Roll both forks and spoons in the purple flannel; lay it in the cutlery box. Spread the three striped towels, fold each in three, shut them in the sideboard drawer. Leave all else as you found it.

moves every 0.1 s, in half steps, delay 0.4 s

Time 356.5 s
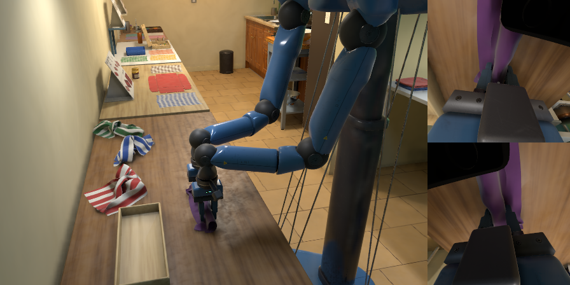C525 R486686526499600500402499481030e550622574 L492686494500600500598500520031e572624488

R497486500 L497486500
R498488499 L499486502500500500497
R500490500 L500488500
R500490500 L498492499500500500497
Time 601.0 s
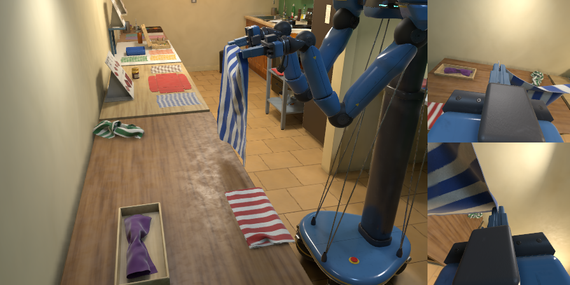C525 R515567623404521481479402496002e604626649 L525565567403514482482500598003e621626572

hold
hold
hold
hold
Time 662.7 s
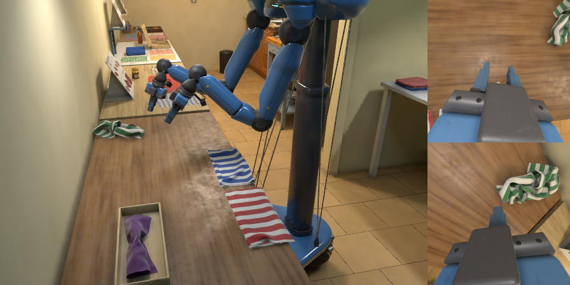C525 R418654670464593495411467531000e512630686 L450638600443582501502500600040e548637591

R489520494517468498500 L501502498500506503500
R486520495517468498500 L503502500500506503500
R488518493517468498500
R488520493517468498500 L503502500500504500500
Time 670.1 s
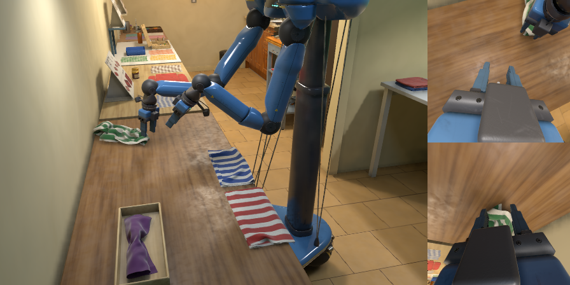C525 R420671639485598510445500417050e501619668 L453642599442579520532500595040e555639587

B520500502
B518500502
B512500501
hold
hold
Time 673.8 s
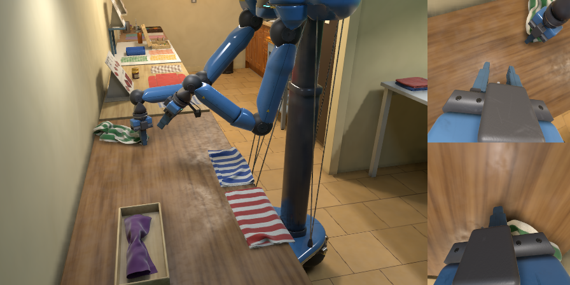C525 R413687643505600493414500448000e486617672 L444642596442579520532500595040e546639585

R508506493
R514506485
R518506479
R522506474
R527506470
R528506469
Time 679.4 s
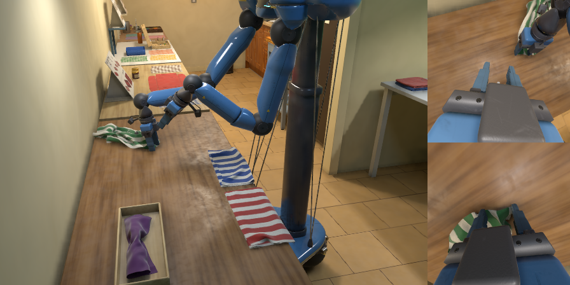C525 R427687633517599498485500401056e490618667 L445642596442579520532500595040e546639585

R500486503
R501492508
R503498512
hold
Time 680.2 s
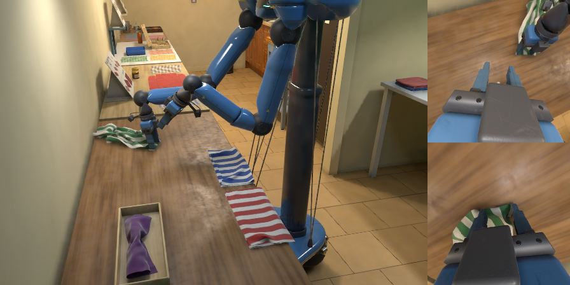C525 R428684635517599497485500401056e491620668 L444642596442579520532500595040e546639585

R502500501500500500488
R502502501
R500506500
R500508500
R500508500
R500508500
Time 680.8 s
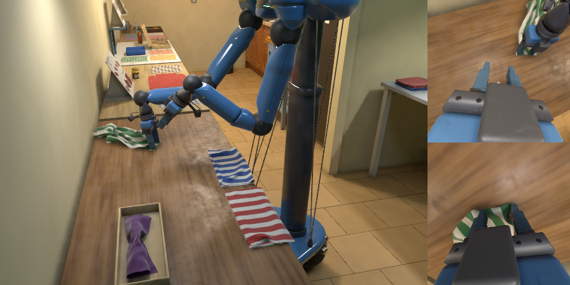C525 R428684636517599497485500401056e491620668 L444642596442579520532500595040e546639585

R500508500
R500508500
hold
R500508500
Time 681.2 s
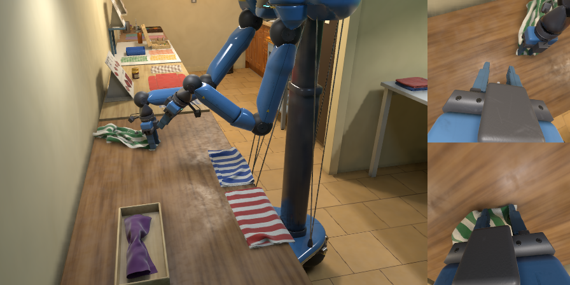C525 R428686636517599498485500401044e491620668 L444642596442579520532500595040e546639585

hold
hold
R502508501501500498496
hold
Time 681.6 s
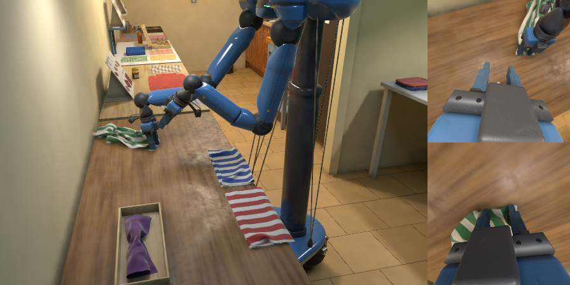C525 R427686635516599497485500401044e491619668 L445642596442579520532500595040e546639585

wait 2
R502508501501500498496
hold
R503508502501502498496
hold
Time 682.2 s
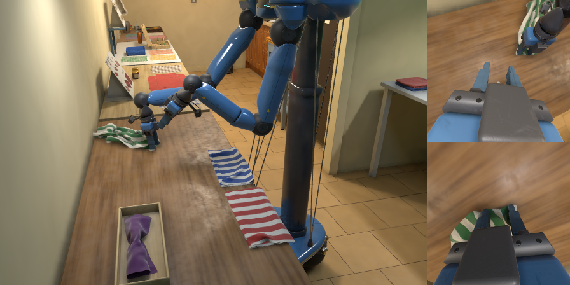C525 R427686635516599497485499401040e490619668 L445642596442579520532500595040e546639585

R503508502501500498496
hold
R502508504501500498496
hold
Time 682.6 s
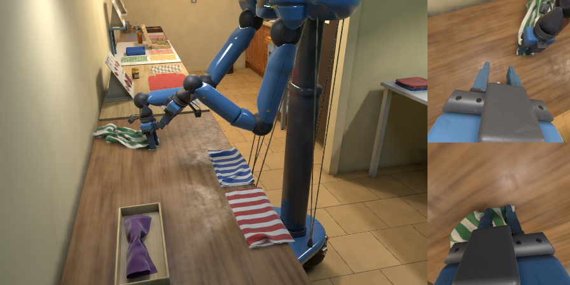C525 R427686635517599497485499401032e490619668 L445642596442579520532500595040e546639585

R503508502501500498496
hold
R504508505501500498496
hold
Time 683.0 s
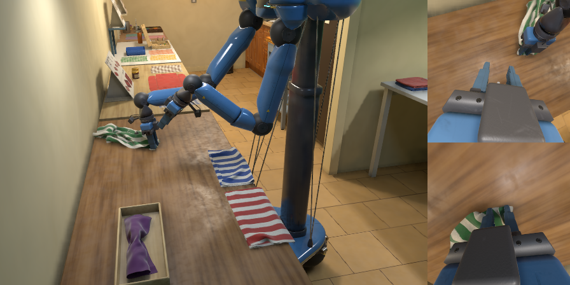C525 R427686635517599496485499401025e490619668 L445642596442579520532500595040e546639585

R503508502503500500496
R503508502
R503508502501502498496
hold
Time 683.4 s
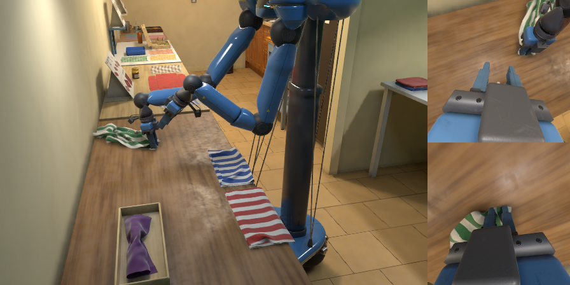C525 R427686635517599496485499401017e490619668 L444642596442579520532500595040e546639585

R503508502501500498497
hold
R503508502501500498497
hold
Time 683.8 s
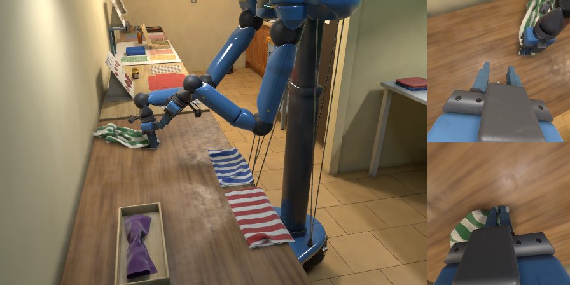C525 R427686635516599497485499401010e491619668 L445642596442579520532500595040e546639585

hold
hold
R499500502 L502498497500500500520
R495490504500502500500 L509494492500500503500
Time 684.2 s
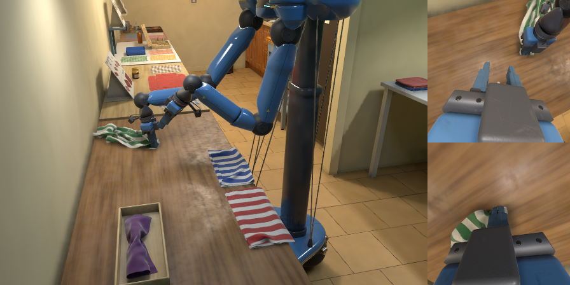C525 R427686635516599497485500401002e491619668 L445642596442579520532500595040e546639585

R486470502501504506500 L515490484501500506500
R479452502501506508500 L521486478502500507500
R480442503502510511500 L524484475504500508500
R482436507500516513500 L522486474503500510500
R486438509498520516500 L516486475503500510500
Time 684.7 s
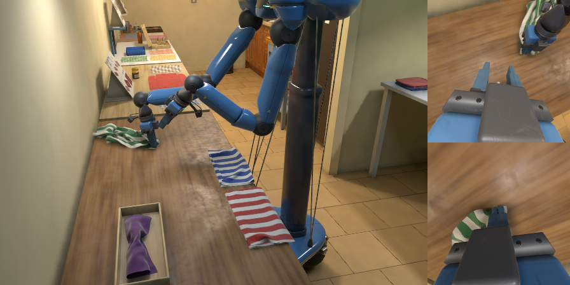C525 R426685636516599497484500401002e490619668 L446641595440578520532500595047e547639585

R486440509498526519500 L512488477502500507500
R488444509497528520500 L511490478502498507500
R490444507497528520500 L510490480502498507500
R490446507497528520500 L509492482502498507500
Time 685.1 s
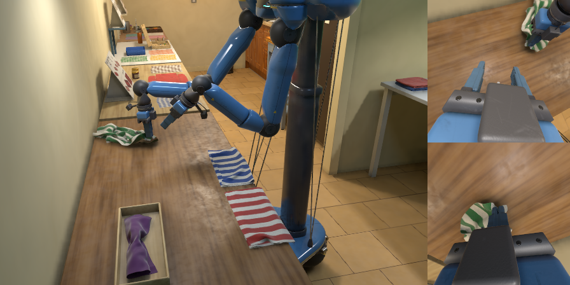C525 R421670637504600496472497404002e492621670 L451638589435573522532500595060e554640584

R491450506497528520500 L508492483501498508500
R495454504492528517500 L506492485
R497456500489528514500 L505492486501500506500
R497458498488528513500 L507492488502500507500
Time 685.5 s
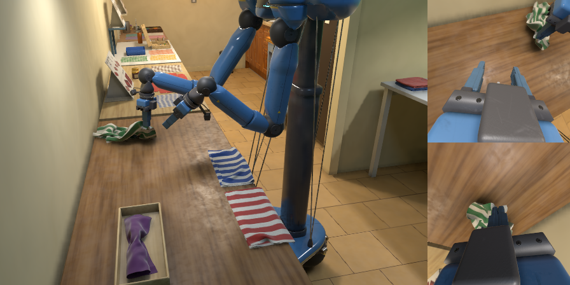C525 R419657639487599495453489412002e496624671 L453636584431569523531500595060e558640584

R497460498487528510500 L507492488
R497460498484528511500 L506490489502498504500
R496462499484530511500 L504492491501498506500
R496464499486530512500 L504494491501500506500
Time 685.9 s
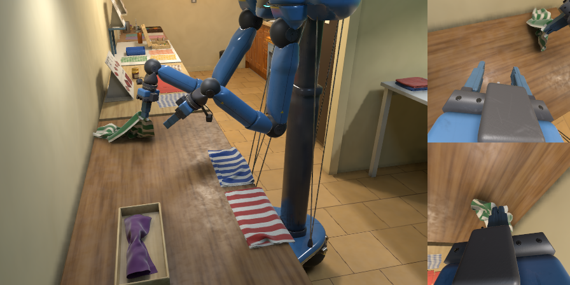C525 R418647639473596492437477426002e499626672 L454634581428565523531500595060e561641584

R497464498486528512500 L504494491502500504500
R498464499484528511500 L506492492502498504500
R497464500483528512500 L506492492501498506500
R497464500486530512500 L504492491501500506500
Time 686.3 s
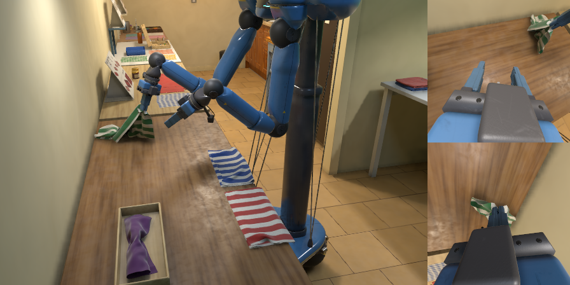C525 R417638639463592489425463445002e500627672 L455632578425562523530500595060e562641584

R497464500486530512500 L504492491502500504500
R496462499483528512500 L504492491502500504500
R497462500482526511500 L504494491501500506500
R498460499480524510500 L503494492
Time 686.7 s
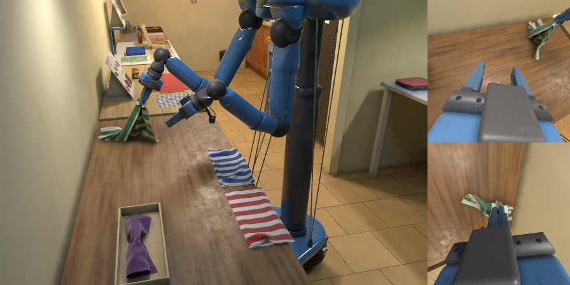C525 R416630639452587488419451468002e502628672 L456630576423559523529500596060e564641585

R501462496478522509500 L505492494500498503500
R500476497486512505500 L504494495
hold
hold
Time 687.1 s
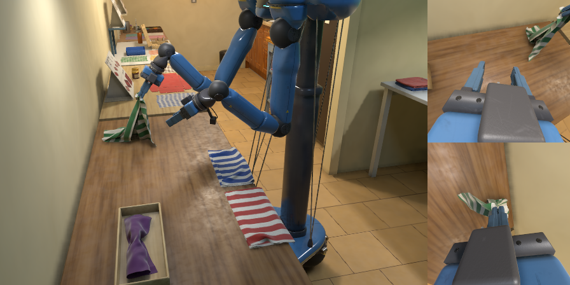C525 R416622638442581487420441492002e503628671 L457629574421556524529500596060e565641585

hold
hold
hold
hold
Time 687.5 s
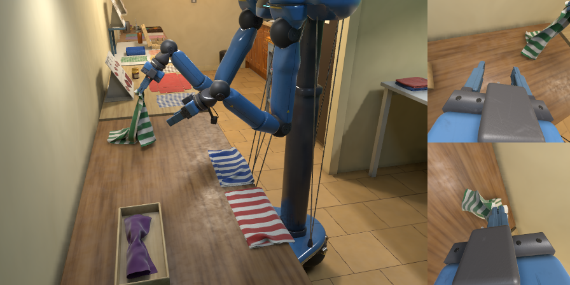C525 R416619638440579486421439500002e503628671 L458628574420556523528500596060e565641585

R501498498499502502500
R501492498495504504500 L501498498
R501478496486512505500 L502496494500500503500
R500464493478520509500 L503492492502500504500
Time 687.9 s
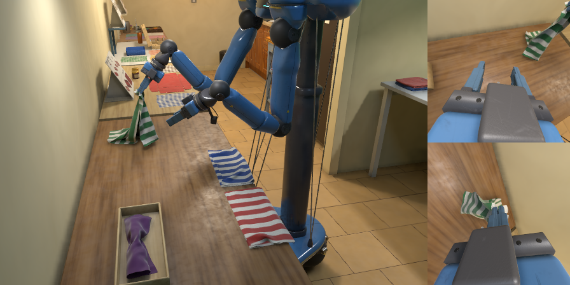C525 R415619638440579486421439500002e503628671 L458628574420556523528500596060e565641585

R503456490476522509500 L506492492502500504500
R503458490476522509500 L504492491501500506500
R504458488474522511500 L504492491501498506500
R504458488474522511500 L503492492
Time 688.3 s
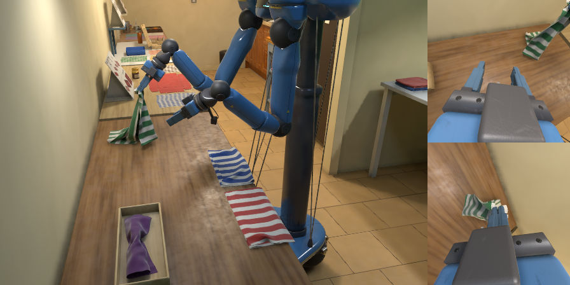C525 R415616637436576484423437510002e503628671 L458628573420555524528500596060e566641586

R504458488476524509500 L505492494500500503500
R502456487476522509500 L505492494502500504500
R504456485474522511500 L503494492502500504500
R505456486474522511500 L503494492502498504500
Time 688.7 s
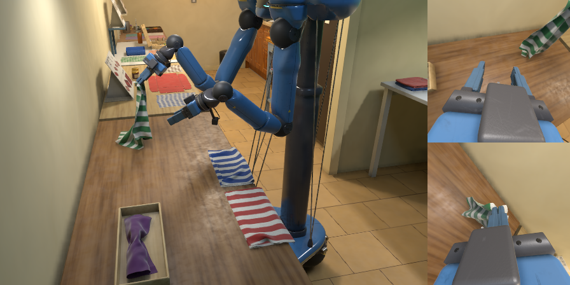C525 R416605634427566482433436538002e504628669 L459626571418552523528500596060e567641586

R505456486473518510500 L503494492502498504500
R505456484470514510500 L505494494501500506500
R506456482470512510500 L504496495501500506500
R507454480470514510500 L504494495
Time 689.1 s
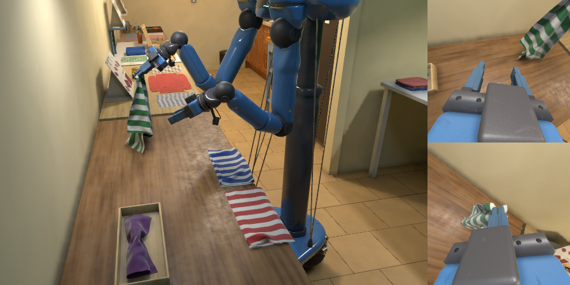C525 R417597632420558483445440558002e504627667 L459625569416549524527500596060e567641586

R507454478469514512500 L502494494500498503500
R507454478469512512500 L502494494501498506500
R507454478470512510500 L504496495501500506500
R508452476470512510500 L504496495501500506500
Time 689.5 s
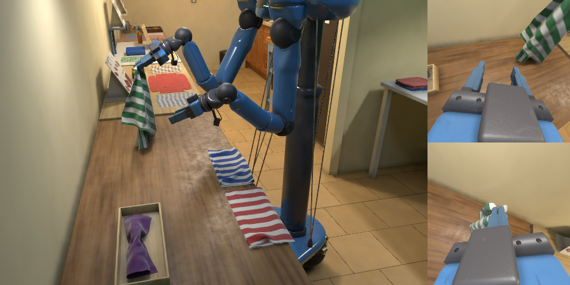C525 R418585627413546481458453578002e504626663 L460623568414546524527500596060e568641587

R509450474469512512500 L502494497502498504500
R509452474470512513500 L501494496502498504500
R510450473472508514500 L501494496501498506500
R512448471471506516500 L502494497
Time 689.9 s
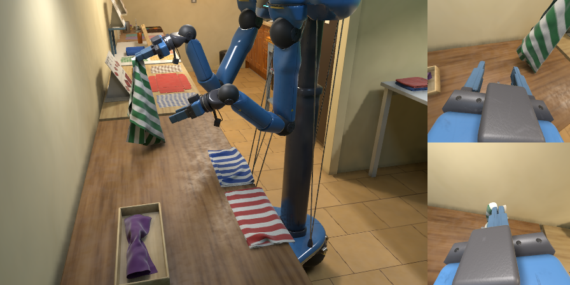C525 R419576623409535480468468589002e504625660 L461622567413543524526500596060e569641588

R512450474474504515500 L502494497500498503500
R510460477479504512500 L500496497502498504500
R506474485485502506500 L501496498
R503484492492500504500
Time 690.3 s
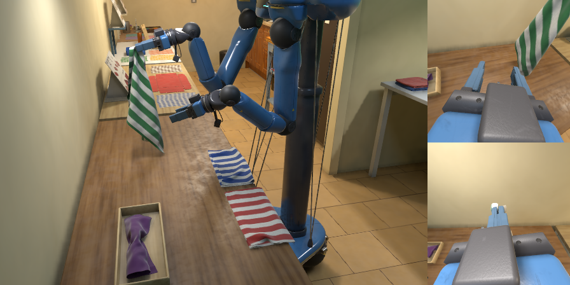C525 R421565617404521481478487597002e505623655 L461621566411539523525500597060e571641589

hold
R500498500499500502500
hold
hold
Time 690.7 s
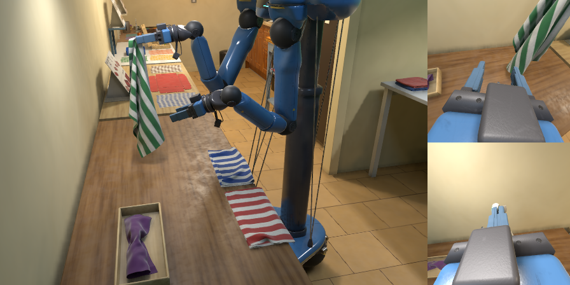C525 R423558612403511481480499598002e506622651 L461620565410537522524500597060e571640589

hold
hold
hold
hold
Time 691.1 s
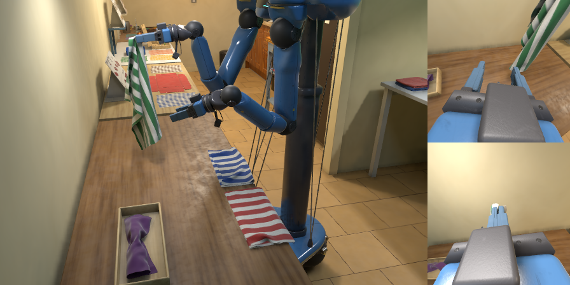C525 R423557612402510480480500598002e506622651 L461620565410538522524500597060e571640589

hold
hold
hold
hold
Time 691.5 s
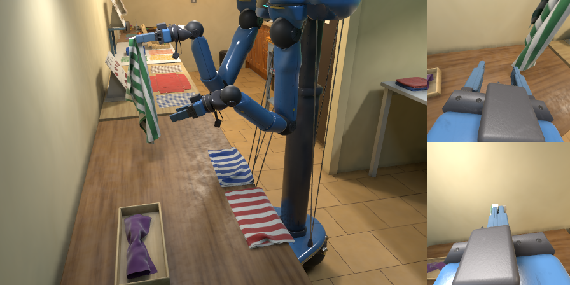C525 R423557612402510480480500598002e506622651 L461620565410538522524500597060e571640589

hold
hold
hold
hold
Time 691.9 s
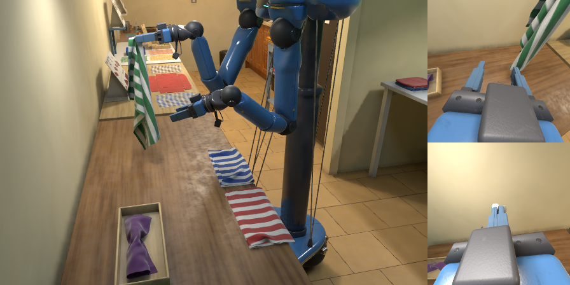C525 R423557612402510480480500598002e506622651 L461620565410538522524500597060e571640589

hold
hold
hold
hold
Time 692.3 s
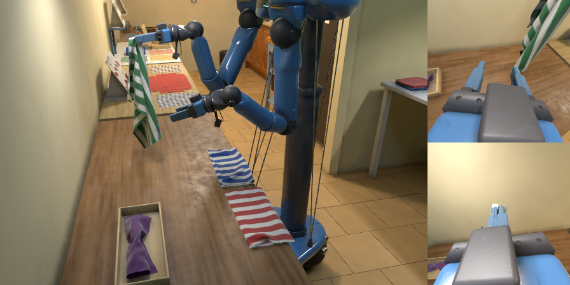C525 R423557612402510480480500598002e506622651 L461620565410538522524500597060e571640589

hold
hold
hold
hold
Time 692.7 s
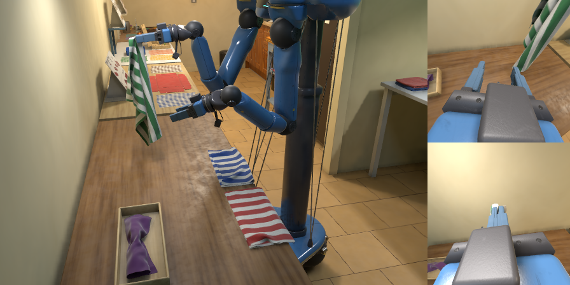C525 R423557612402510480480500598002e506622651 L461620565410538522524500597060e571640589

hold
hold
hold
hold
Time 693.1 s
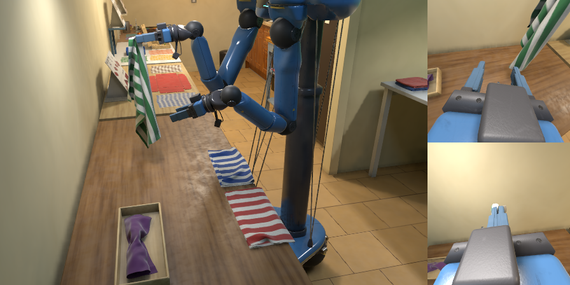C525 R423557612402510480480500598002e506622651 L461620565410538522524500597060e571640589

hold
hold
hold
hold
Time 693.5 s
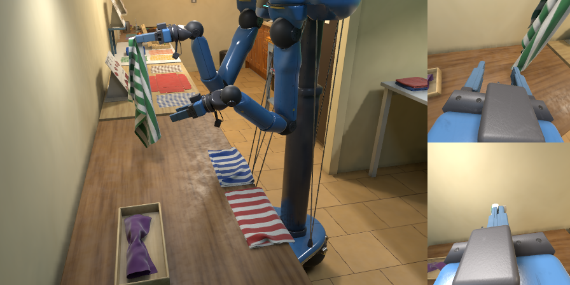C525 R423557612402510480480500598002e506622651 L461620565410538522524500597060e571640589

hold
hold
hold
hold
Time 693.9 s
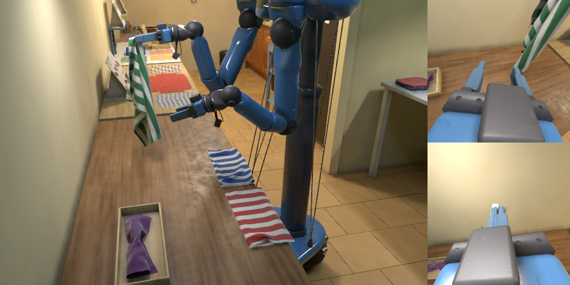C525 R423557612402510480480500598002e506622651 L461620565410538522524500597060e571640589

hold
hold
hold
hold
